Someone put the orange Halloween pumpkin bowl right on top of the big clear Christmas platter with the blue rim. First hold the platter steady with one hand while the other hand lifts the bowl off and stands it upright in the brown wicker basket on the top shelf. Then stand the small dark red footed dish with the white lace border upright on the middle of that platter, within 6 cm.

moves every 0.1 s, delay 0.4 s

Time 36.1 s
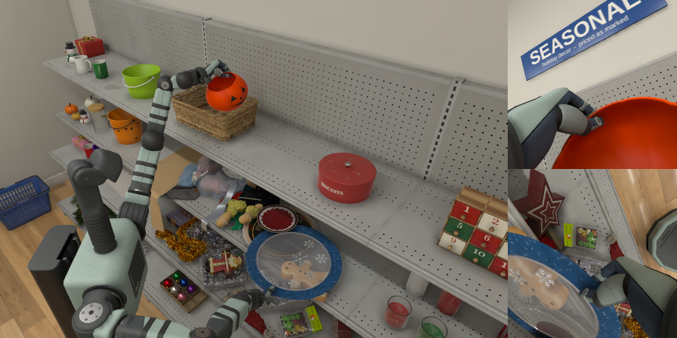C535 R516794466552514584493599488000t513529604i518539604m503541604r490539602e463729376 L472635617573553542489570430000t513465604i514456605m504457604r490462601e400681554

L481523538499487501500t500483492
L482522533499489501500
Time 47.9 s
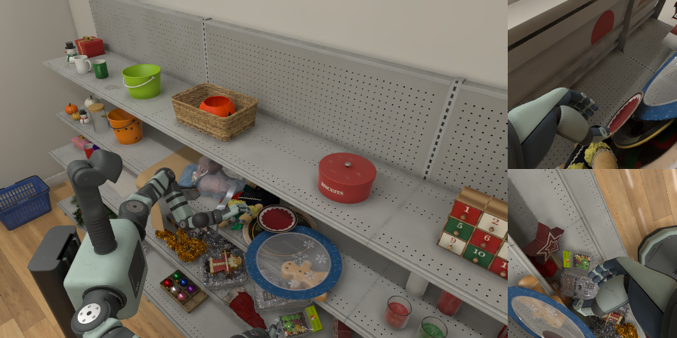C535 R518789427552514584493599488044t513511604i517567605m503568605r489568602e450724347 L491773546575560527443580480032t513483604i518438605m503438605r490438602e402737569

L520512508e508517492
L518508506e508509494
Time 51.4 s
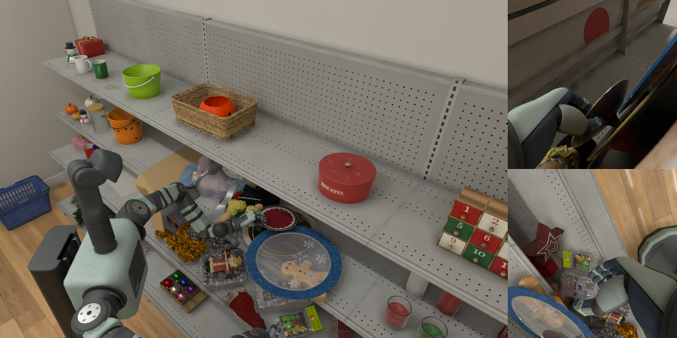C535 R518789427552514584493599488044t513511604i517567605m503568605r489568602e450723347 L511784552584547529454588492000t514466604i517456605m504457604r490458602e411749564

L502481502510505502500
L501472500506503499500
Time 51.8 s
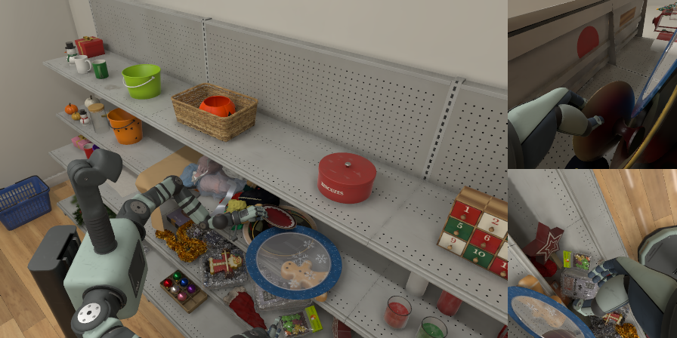C535 R518789427552514584493599488044t513511604i517567605m503568605r489568602e450723347 L512777553585545529450585515000t514464603i516454605m504458604r490459602e407742567

L504466475495498495500t500475486m503507496
L510479465494500496500
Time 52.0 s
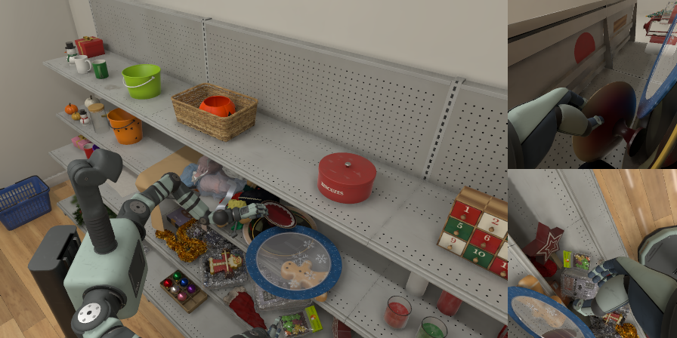C535 R518789427552514584493599488044t513511604i517567605m503568605r489568602e450723347 L513771553585543529450584523000t514465603i517454605m501458604r490460602e405739568

L516491457495502498500e528513490
L520497453496503498500e533517486
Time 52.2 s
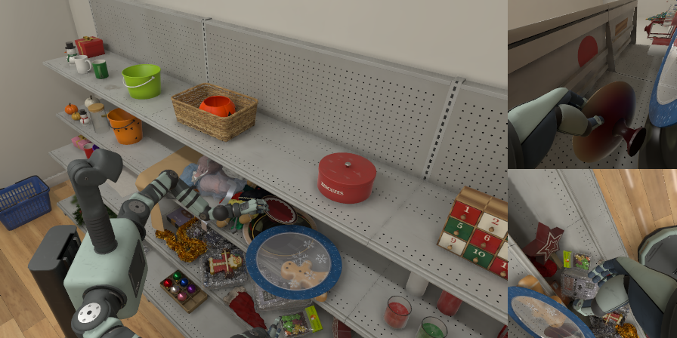C535 R518789427552514584493599488044t513511604i517567605m503568605r489568602e450723347 L513763551586541529452585522000t514464603i517454605m501458604r490460601e403737569

L520500450496503499500e536518482
L520500449495503499500
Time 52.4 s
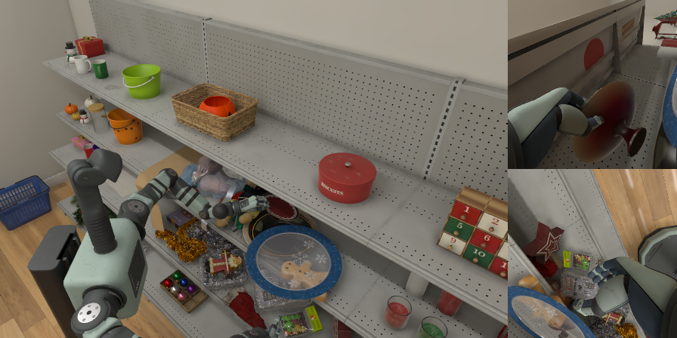C535 R518789427552514584493599488044t513511604i517567605m503568605r489568602e450723347 L515758544587540528455587518000t514465603i517454605m504458604r490460601e407738568

L520501450495503499500
L518503452495503499500
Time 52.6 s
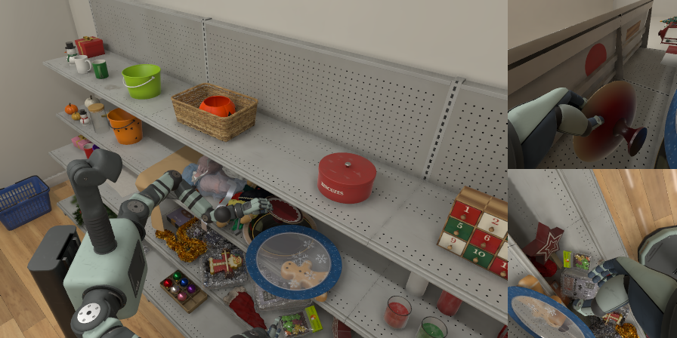C535 R518789427552514584493599488044t513511604i517567605m503568605r489568602e450724347 L519758533588540524456588516000t515465603i517455605m505458604r490460602e414741565

L515504457495501499500
L510506467495500499500
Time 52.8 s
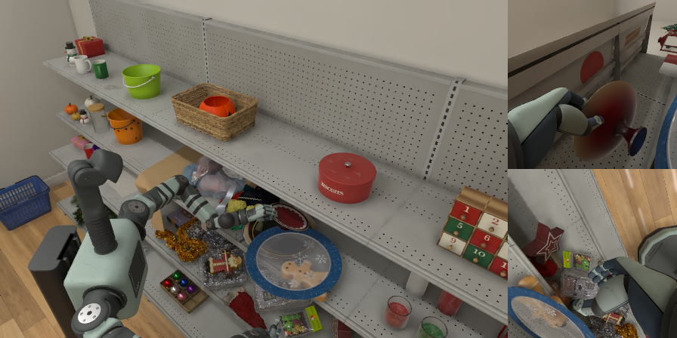C535 R518789427552514584493599488044t513511604i517567605m503568605r489568602e450723347 L523758525589541522456589514000t515465603i517455605m505458604r490460601e422745560

L505505478496499500500
L500503489
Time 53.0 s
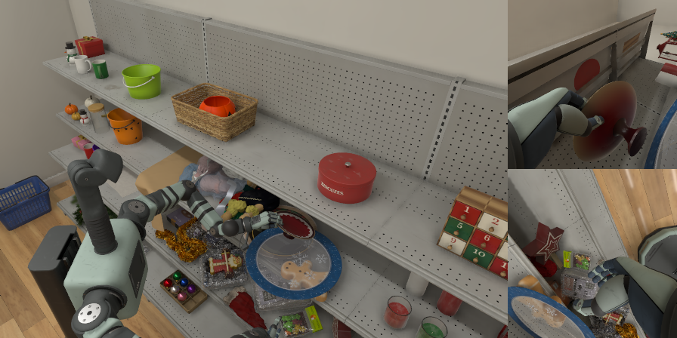C535 R518789427552514584493599488044t513511604i517567605m503568605r489568602e450723347 L527758514589541518457589511000t515465603i517455605m505458604r490460601e429748555

Lt499476487i499521489m499509495
hold
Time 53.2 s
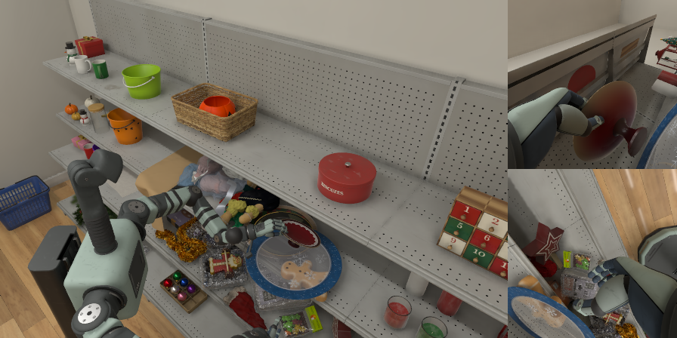C535 R518789427552514584493599488044t513511604i517567605m503568605r489568602e450723347 L530760505590542516457590508000t515465603i517455605m505458604r490460601e435751549

L499499500
L499500500
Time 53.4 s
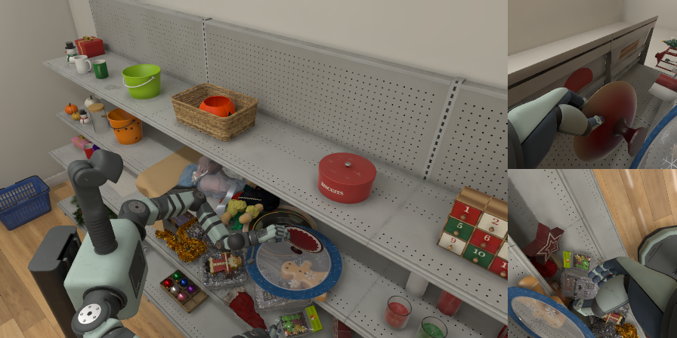C535 R518789427552514584493599488044t513511604i517567605m503568605r489568602e450723347 L531761501589542515456590505000t515465603i517455605m505458604r490460601e437752547

L500504500502501501500t498475486i498519489m497509494
L500510500504502502500
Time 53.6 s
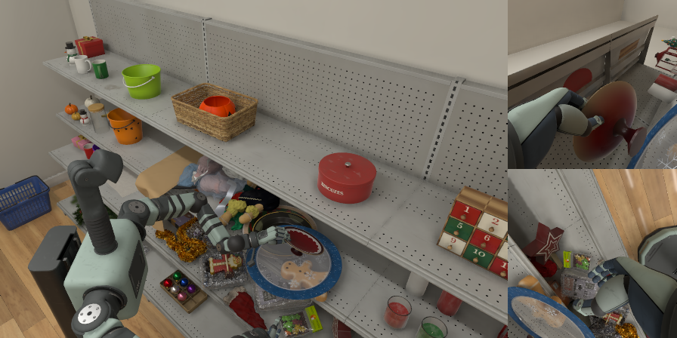C535 R518789427552514584493599488044t513511604i517567605m503568605r489568602e450723347 L531761501589542516456590505000t515465603i517455605m506458604r490460602e437752547

L499513501505503502500e496502503
L498514501506504503500e495502504
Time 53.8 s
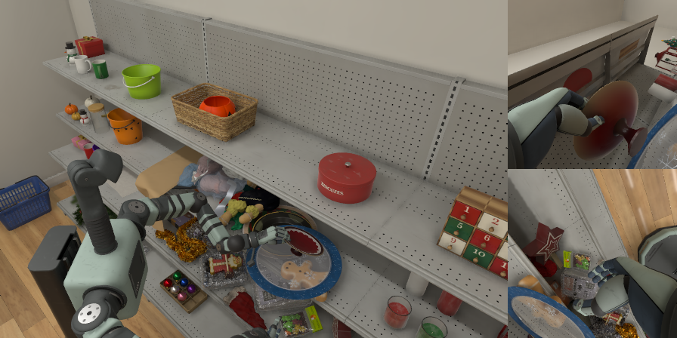C535 R518789427552514584493599488044t513511604i517567605m503568605r489568602e450723347 L531761501589542516456590505000t515465603i518455605m507458604r490460602e437752546

L494513499504503503500e495503503
R499499500 L489512498502502503500
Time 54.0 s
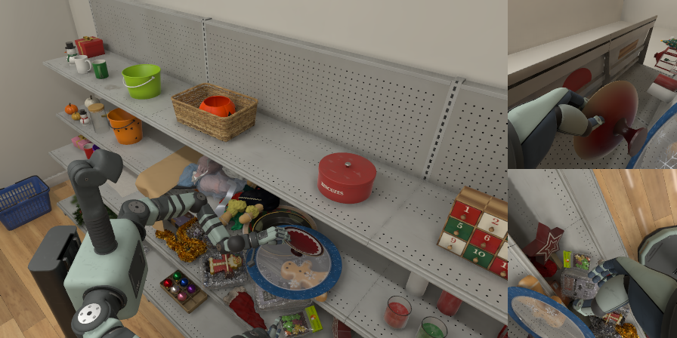C535 R518789427552514584493599489044t513511604i517567605m503568605r489568602e450723347 L532763501589543516455589507000t515465603i518455605m507458604r490460602e436752547

L486511497501501503500
L487510497500500503500
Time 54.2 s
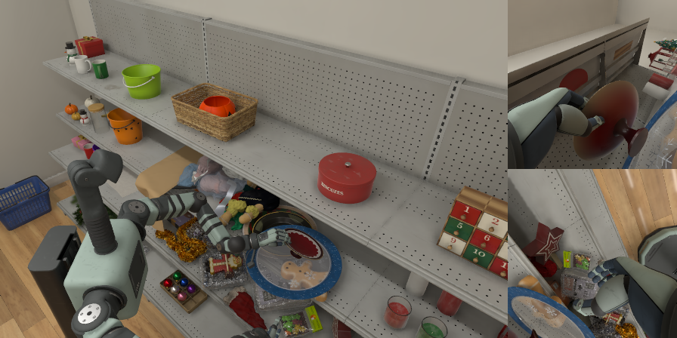C535 R518789427552514584493599488044t513511604i517567605m503568605r489568602e450724347 L532767501588545515453587514000t515465603i518455605m507458604r490460602e435752548

L489510498500500503500
L490510498500500503500
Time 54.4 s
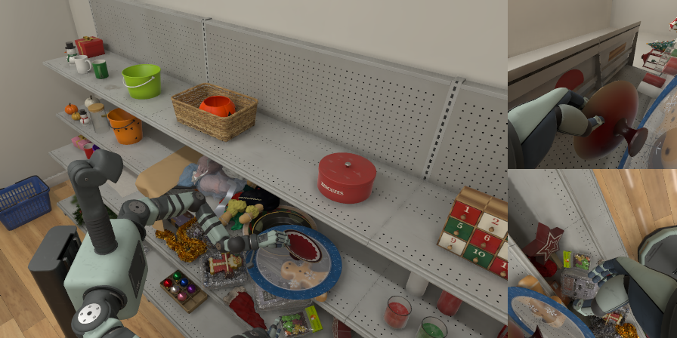C535 R518789427552514584493599488044t513511604i517567605m503568605r489568602e450723347 L530770501587547514451586516000t515465603i518455605m507458604r490460602e434753549

L490510498499500503500
L492509498499500503500t498479491i499513494m498508496r500501499
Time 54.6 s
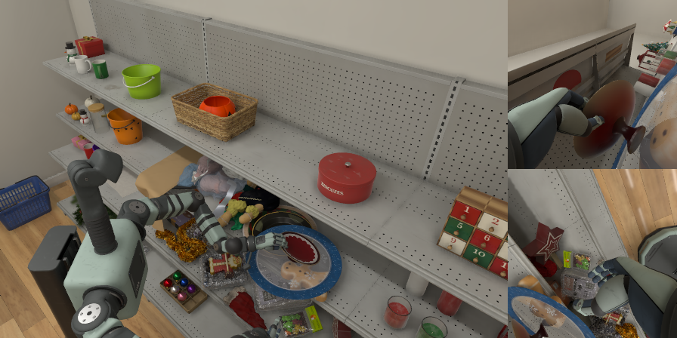C535 R518789427552514584493599488044t513511604i517567605m503568605r489568602e450723347 L527772500586548514450585516000t515465603i518455605m507458604r490460601e433754549

L495505499t499492498i500504499m499503499r500501500
Lt500499499i500499500m500499500r500499500
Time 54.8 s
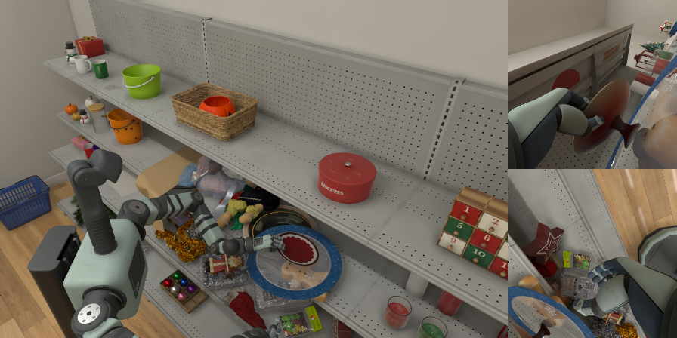C535 R518789427552514584493599488044t513511604i517567605m503568605r489568602e450724347 L525775500585551514448584516000t515466603i518456604m507458604r490460601e432754550

Lt500499499i499498500
Lt500499499r500498500
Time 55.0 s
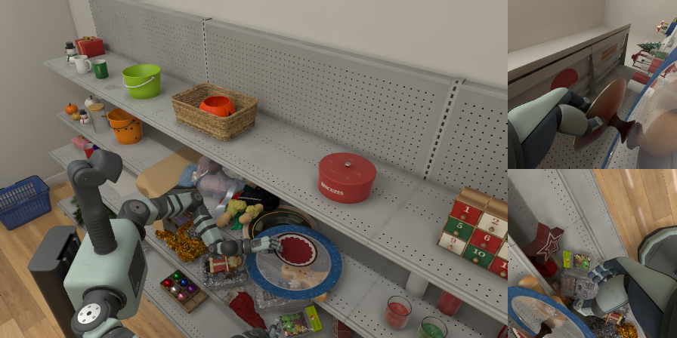C535 R518789427552514584493599488044t513511604i517567605m503568605r489568602e450724347 L523777500584552514446583515000t515467604i518457604m507458604r490460601e432755550

Lt500499499i499499500m501499500r500498500
Lt499502499i500496500m501495500r500495501
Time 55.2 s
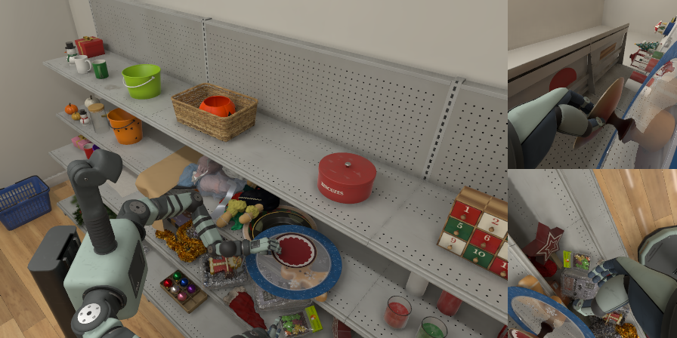C535 R518789427552514584493599488044t513511604i517567605m503568605r489568602e450724347 L523777500584553514446582515000t515469604i519456605m507458604r490460601e431755550

Lt498506500i500492501m500492501r500491501
Lt497507500i500492500m499492501r500489501
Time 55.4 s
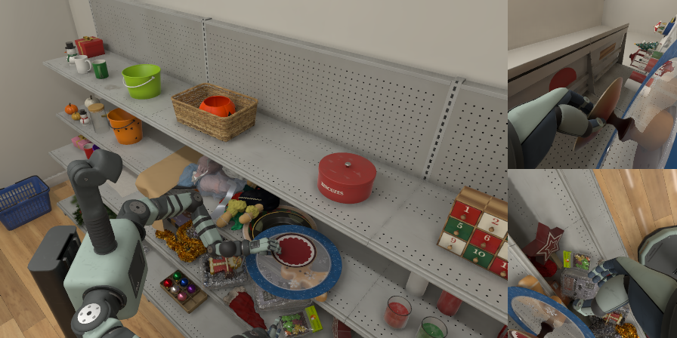C535 R518789427552514584493599488044t513511604i517567605m503568605r489568602e450724347 L523778500584553514445582515001t515469604i518455604m507457604r490459601e431755550

Lt497507501i499495501m498494501r500491500
Lt498503501
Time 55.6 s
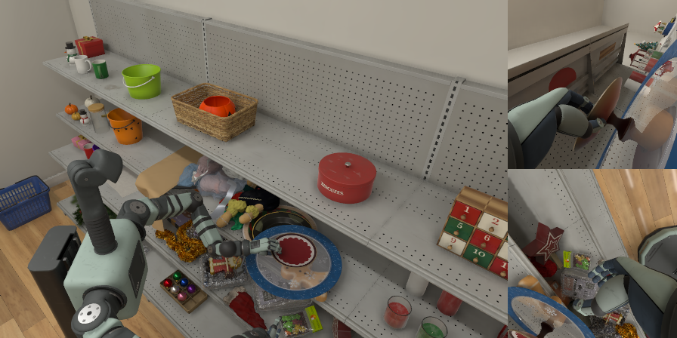C535 R518789427552514584493599488044t513511604i517567605m503568605r489568602e450724347 L523778500584553514445582515002t515470604i518454604m507455604r490458601e431755550

Lt500500501m498498500
Lm498499500
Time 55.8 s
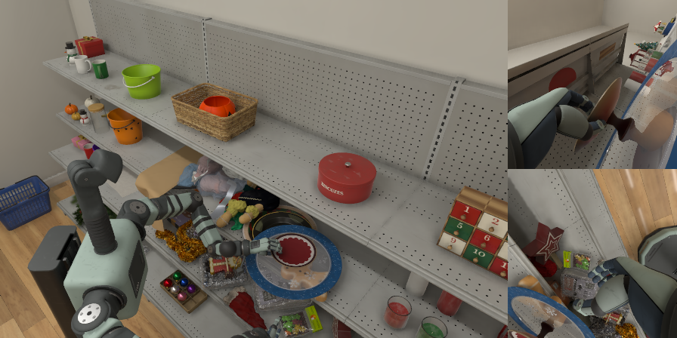C535 R518789427552514584493599488044t513511604i517567605m503568605r489568602e450724347 L523777500584553514445582515014t513475604i518447605m507449605r490449602e431755550

Lt501498500
hold
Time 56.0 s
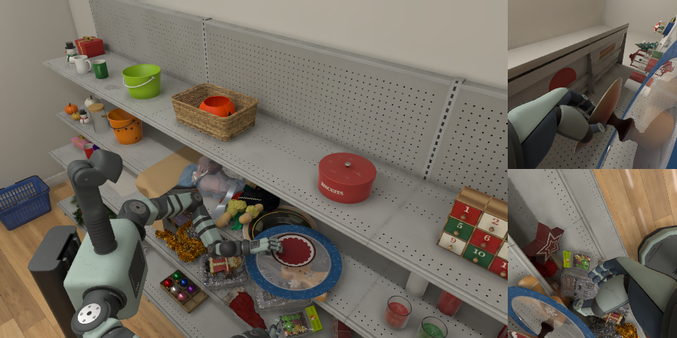C535 R518789427552514584493599488044t513511604i517567605m503568605r489568602e450724347 L523777500584553514445582515018t512477605i517446606m505447605r490446602e431755550

hold
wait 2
L498500500
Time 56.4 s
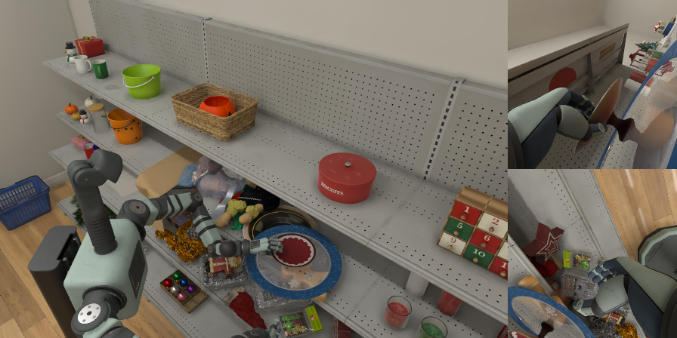C535 R518789427552514584493599488044t513511604i517567605m503568605r489568602e450724347 L523778500584553514445582515017t513476605i517446606m504446605r490446602e431755550

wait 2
L499499500
hold
L495497499t500503500i500497500m500497501r499497500
L487493497t500505500i500494500m500494501r499494500
L479490496501499501500t500505500m500494500
L474489495500499501500
L475488495498499503500
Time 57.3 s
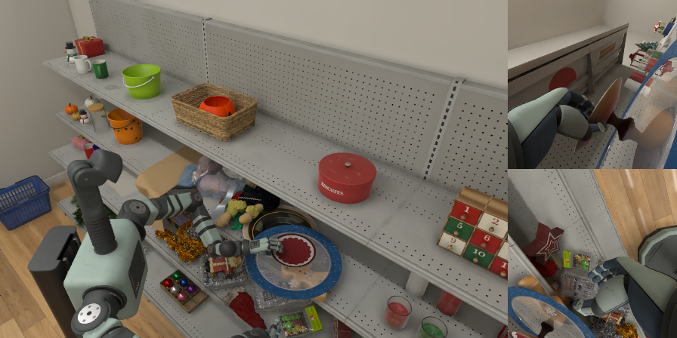C535 R518789427552514584493599488044t513511604i517567605m503568605r489568602e450724347 L523777500584553514445582515017t513476605i517446606m504446605r490446602e431755550

L480488496496497506500
L485487497495496509500t500502500i500498500m500498500r500498500
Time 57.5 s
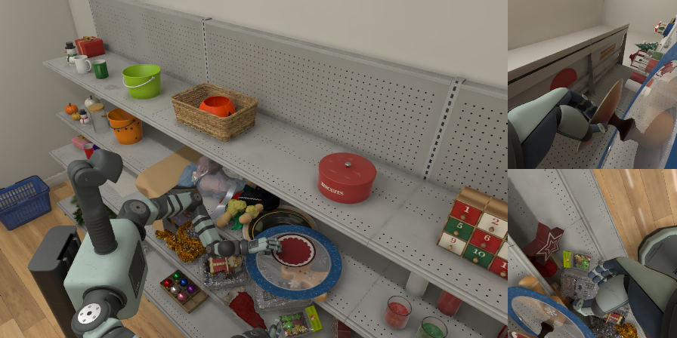C535 R518789427552514584493599488044t513511604i517567605m503568605r489568602e450724347 L519776499584553514445582515024t513479605i517442606m504442606r489442602e430754551

L487486496493495511500t500506500i500495500m500495500r500495500e504499497
L487485497492493512500t500509500i500492500m500492500r500491500
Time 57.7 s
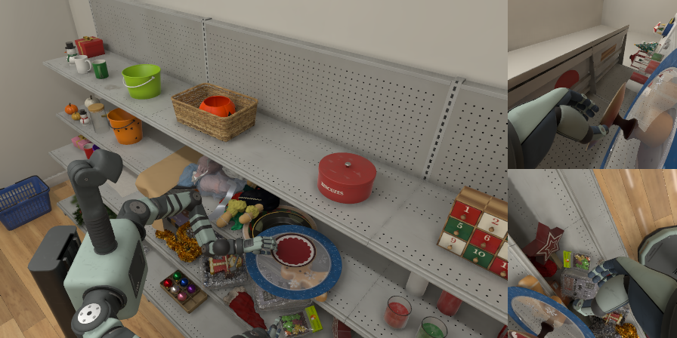C535 R518789427552514584493599488044t513511604i517567605m503568605r489568602e450724347 L512773498582555514443581514028t513481605i517440606m504440605r489440602e429754552

L486486498491494514500t500511500i500490500m500490500r501490500
L489488491492498512500e515485494
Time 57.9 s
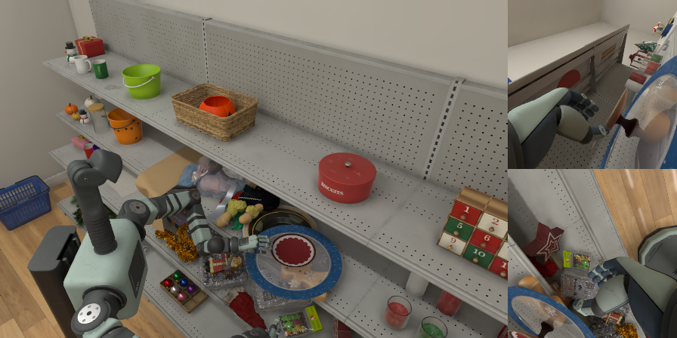C535 R518789427552514584493599488044t513511604i517567605m503568605r489568602e450724347 L509771497578561514437577509029t513481605i517440606m504440605r489440602e429753552

L492492487495500508500r500496500e522463497
L493495496497498505500
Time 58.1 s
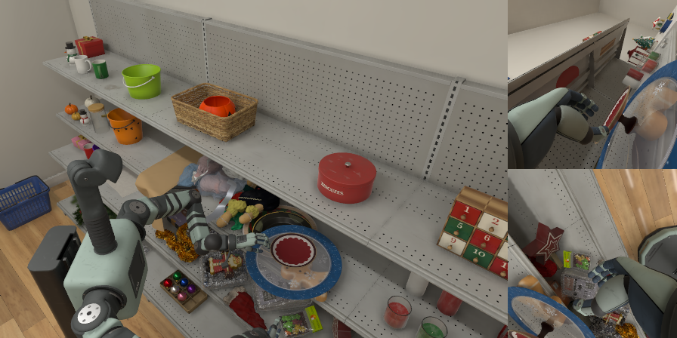C535 R518789427552514584493599488044t513511604i517567605m503568605r489568602e450724347 L506768497571569514430571501037t513485605i517436606m504435605r489435602e431754551

L494495508498494504500e511451502
L493496506498495504500e508467501
